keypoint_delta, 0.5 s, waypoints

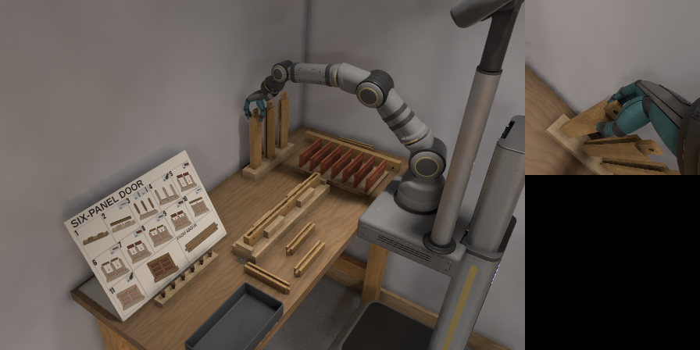R -29 736 1445, 0 100 0, -84 0 55, 34, tips 13 16 104, 18 63 106, 3 62 106. Base. Camera 979, 0 56 83, 100 0 0

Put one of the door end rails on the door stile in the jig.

R501511500503500498496500503t501500501i500500500m500500500 B500500500
